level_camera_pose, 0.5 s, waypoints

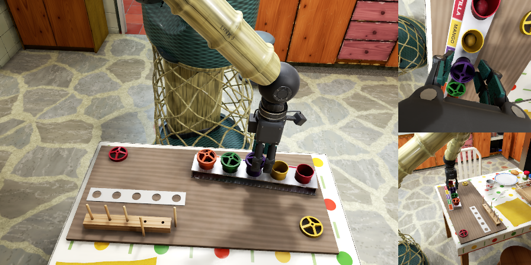R 175 606 559, 0 100 -1, -16 0 -99, 54. Camera 1401, 1 68 73, 100 -2 0
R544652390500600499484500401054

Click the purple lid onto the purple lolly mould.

R544654390500600499484499401044
